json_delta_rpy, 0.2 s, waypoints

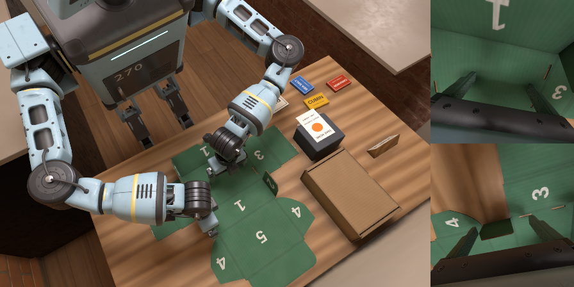R 559 -100 831, -1 0 -100, -100 10 1, 110. L 467 54 795, 0 0 -100, 9 100 0, 109. Base. Camera 765 -144 1668, -42 23 -88, 57 82 -6

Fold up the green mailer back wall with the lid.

{"right": {"position": {"x": -4.2, "y": 0.1, "z": -20.0}, "rotation": {"roll": 0.0, "pitch": -0.1, "yaw": 0.0}}, "left": {"position": {"x": -1.7, "y": 1.8, "z": -15.9}, "rotation": {"roll": 1.0, "pitch": 0.3, "yaw": -0.2}, "grip": 1.00}, "base": {"forward": 0.1, "left": 0.1, "turn_left": 0.0}}
